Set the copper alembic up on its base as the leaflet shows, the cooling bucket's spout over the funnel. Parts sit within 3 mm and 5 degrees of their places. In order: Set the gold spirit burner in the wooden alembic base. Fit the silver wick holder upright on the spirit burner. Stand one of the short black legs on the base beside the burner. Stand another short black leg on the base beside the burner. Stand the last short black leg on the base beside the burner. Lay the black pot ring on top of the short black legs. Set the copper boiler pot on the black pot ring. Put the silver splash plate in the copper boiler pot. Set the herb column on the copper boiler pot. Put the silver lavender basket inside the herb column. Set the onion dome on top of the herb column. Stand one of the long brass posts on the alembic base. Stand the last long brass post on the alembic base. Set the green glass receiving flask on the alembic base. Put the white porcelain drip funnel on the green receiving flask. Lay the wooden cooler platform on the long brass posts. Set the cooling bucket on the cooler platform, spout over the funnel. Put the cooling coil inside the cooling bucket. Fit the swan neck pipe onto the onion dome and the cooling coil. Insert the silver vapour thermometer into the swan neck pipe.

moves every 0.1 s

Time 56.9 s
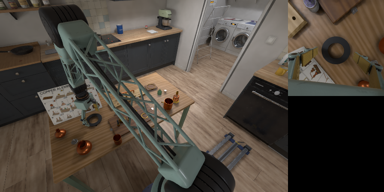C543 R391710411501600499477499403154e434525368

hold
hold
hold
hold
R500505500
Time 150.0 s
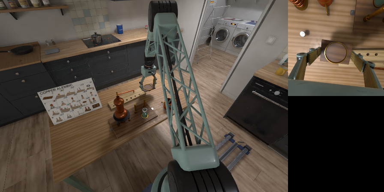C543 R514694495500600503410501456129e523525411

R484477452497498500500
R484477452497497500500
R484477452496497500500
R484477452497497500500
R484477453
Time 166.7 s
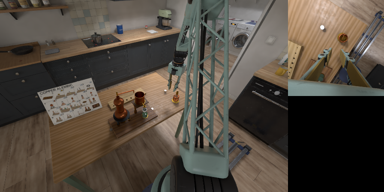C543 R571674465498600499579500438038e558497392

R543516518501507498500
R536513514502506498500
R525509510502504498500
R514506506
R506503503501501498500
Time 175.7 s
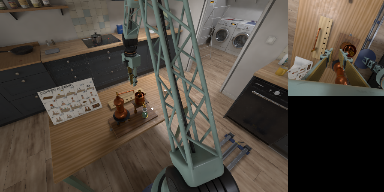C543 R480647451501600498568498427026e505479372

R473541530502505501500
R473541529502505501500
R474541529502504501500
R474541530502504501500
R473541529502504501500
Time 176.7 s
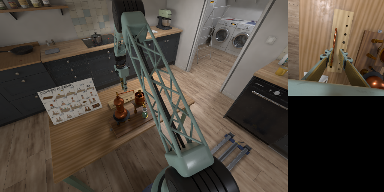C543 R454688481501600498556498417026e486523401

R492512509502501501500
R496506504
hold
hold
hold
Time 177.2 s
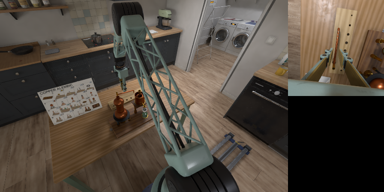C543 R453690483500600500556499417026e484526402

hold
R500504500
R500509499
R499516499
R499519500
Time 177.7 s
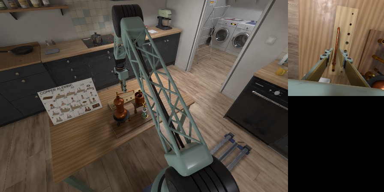C543 R452695483500600500556500417026e484528403

R500519500
R501516500500500500474
R500510500
R500506500
R500503500
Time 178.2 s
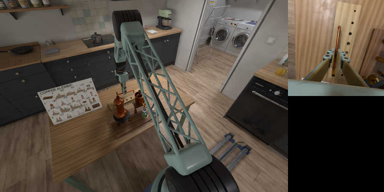C543 R453701483500600500556499417009e483533405

hold
hold
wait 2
R500495500
R500488500
R500480500
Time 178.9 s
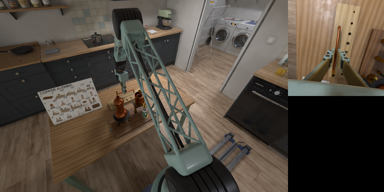C543 R453698483500600500556500417009e483531404

R500475499
R502470494
R504465486
R507461477499499500500
R509459470
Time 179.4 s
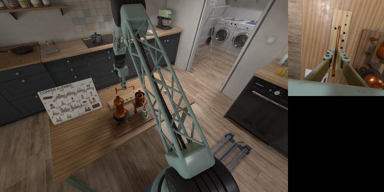C543 R454682477500600501556501417009e486516397

R510459467
R510458466498499499500
R511459466
R511459466497499498500
R510459467
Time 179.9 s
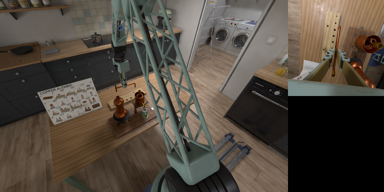C543 R459660459500600502558502418009e491492380

R510458467
R511458466
R511459466498499499500
R510459466
R510459467497499498500
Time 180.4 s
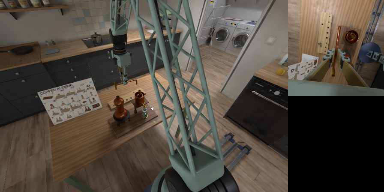C543 R465635439500600502559501419009e498472360

R510462468
R509469469
R510484468498499499500
R510499468498499499500
R508514474
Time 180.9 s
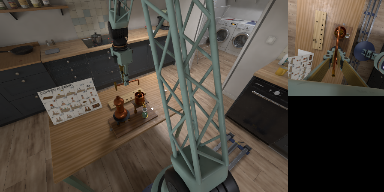C543 R470626422502600501560499420009e503460344

R505522482
R502521492
R501514497
hold
hold
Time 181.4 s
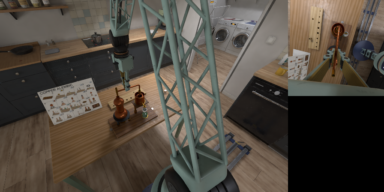C543 R471634419502600499560498420009e502462347

R500499500
hold
hold
hold
R500502500
R500505500501500500500
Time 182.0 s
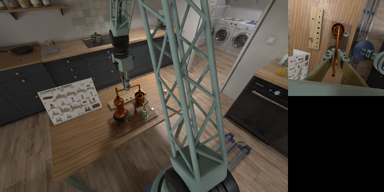C543 R471634419502600499560498420009e502462347

R500507501
R500508500
R500509500
R500509500
R500507500
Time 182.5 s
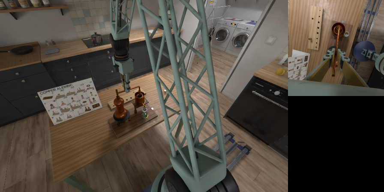C543 R471638419502600500560499420009e501464349

R500505500
hold
hold
hold
R500500500500500500510
R500500500500500500509
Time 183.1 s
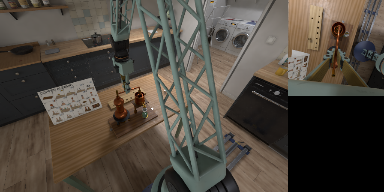C543 R471640419502600500560499420009e500465350

hold
hold
hold
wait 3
R500492500
R500483500
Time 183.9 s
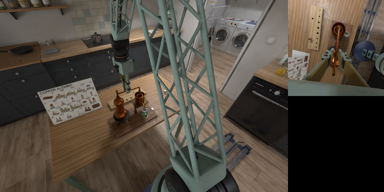C543 R471638419502600500560499420018e501464349

R501472500
R503467502
R510468510
R518476518499500500528
R526493526
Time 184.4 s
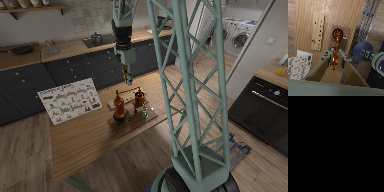C543 R476623424501600500560499420023e507459343

R532508530
R536519534500500500500
R538523536
R538524536
R538526536
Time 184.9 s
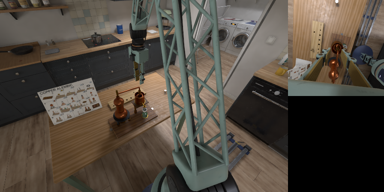C543 R496633442500600498560498420046e515467358

R537529535
R535533533
R533536532
R532537531
R533537531
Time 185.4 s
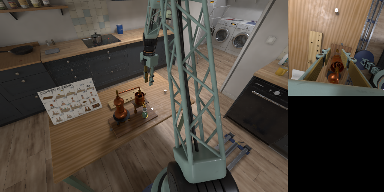C543 R513649457500600497560498420046e523481377

R533536531503499500500
R533536531
R533536531
R533536532
R533536532
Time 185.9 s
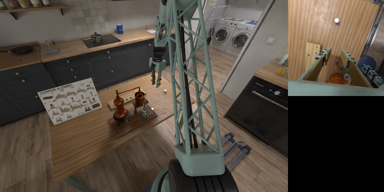C543 R530668474500600498560499420046e533498394

R533536531
R533537531
R533537532
R533536532
R533536531
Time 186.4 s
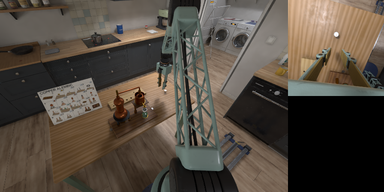C543 R550689492500600498561498420046e545519408

R532535530
R528532527
R522526523
R516517516
R510511510
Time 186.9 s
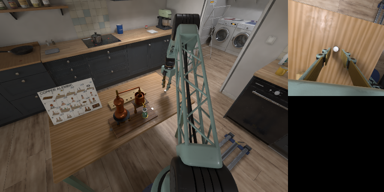C543 R563702503500600498560499420046e553538417

R504505504
hold
R499500500501500500500
hold
hold
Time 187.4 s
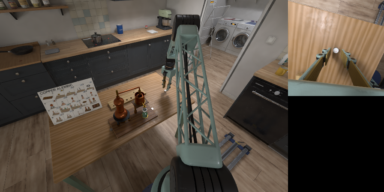C543 R563703504500600500560500420046e554539417

hold
hold
R500505500
R500511500
R500516501
R500516501
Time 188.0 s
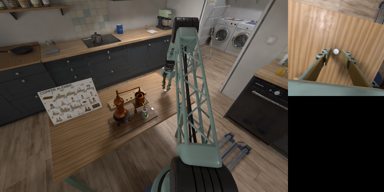C543 R563707504500600500560500420046e554542418

R500512500
R500509500
hold
hold
R500499499500500500476
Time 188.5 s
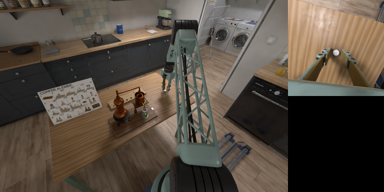C543 R563711504500600500560500420046e554545419

hold
hold
hold
hold
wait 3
R499493500500500500490
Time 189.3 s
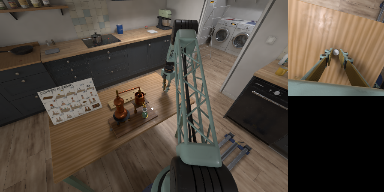C543 R563711504500600500560500420029e554545419

R497485498
R490474491
R481469483
R474464476
R470463472
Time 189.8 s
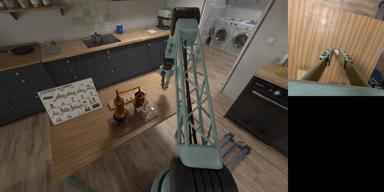C543 R556697498500600502560501420029e549529413

R469463471
R469463471
R469464472
R469464472
R469464472
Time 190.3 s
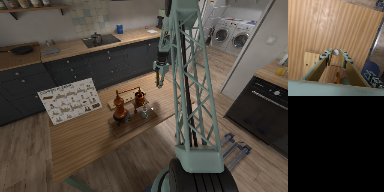C543 R539678482501600502560501420028e538506400

R469463471
R469463471
R469464472
R469464472
R469464472
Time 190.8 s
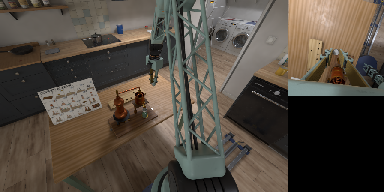C543 R524660469500600502560501420028e528488385

R469463471
R469463472
R469464472
R469464471
R468465471
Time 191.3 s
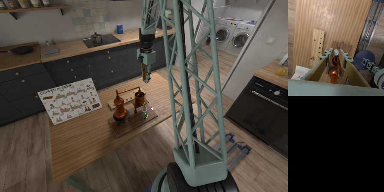C543 R505639452500600502560501420028e520472367

R467466470
R465471469
R463475467
R463477466
R463476466
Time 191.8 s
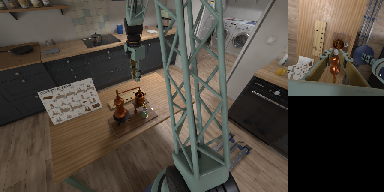C543 R486623435501600501560501420028e512461349

R462476466
R462477466
R463478466
R464479467
R466486470
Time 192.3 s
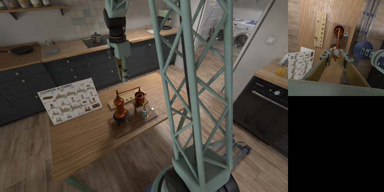C543 R468612418501600501560500420028e506453332

R470497474
R477511480
R484521486
R492522494
R497515498
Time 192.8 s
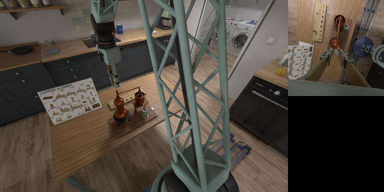C543 R456615407501600500560500420028e500454330

R500507500
hold
hold
hold
hold
R499503500
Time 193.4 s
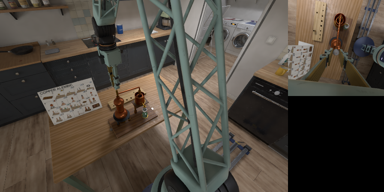C543 R455618407500600500560500420028e500455331

R499506500
R500509500
R500509500
R500510500
R500511500
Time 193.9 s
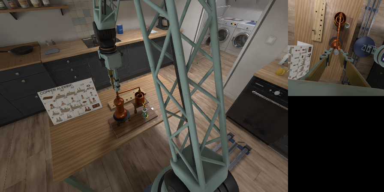C543 R455623407500600500560500420028e498456334

R500509500
R500505500
hold
hold
R500501500500500500510
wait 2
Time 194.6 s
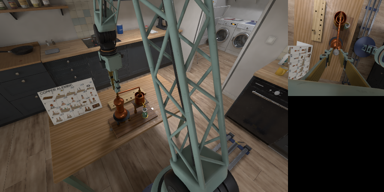C543 R455625407500600500560500420028e498457335

hold
hold
hold
hold
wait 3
R500494500
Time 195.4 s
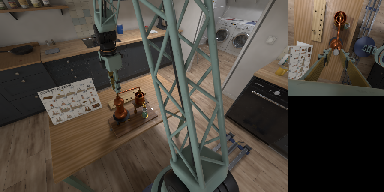C543 R455625407500600500560500420039e498457335

R500486500
R501475498
R503470495500500500540
R508473486500500500540
R514481477500500500540
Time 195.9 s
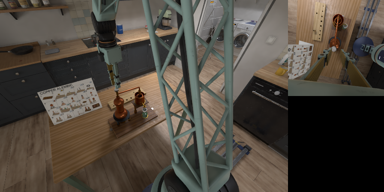C543 R458612403500600500560501420043e503452326

R520491468500500500540
R524498461499500499540
R526501458499500499540
R524501459499500499540
R521501464498500499529
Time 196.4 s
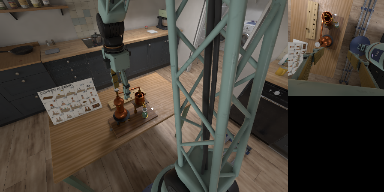C543 R469611384499600502560502420106e512444310

R517501472
R511502483
R507501489
R503501495
hold
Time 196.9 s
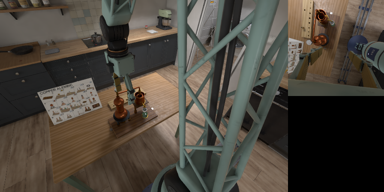C543 R474612375500600500560500420121e516442304

hold
hold
hold
hold
hold
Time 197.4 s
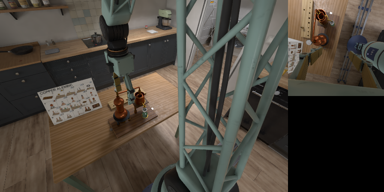C543 R474612375500600500560500420121e516442304

hold
hold
hold
hold
hold
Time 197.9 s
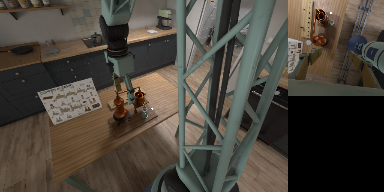C543 R474612375500600500560500420121e516442304

done
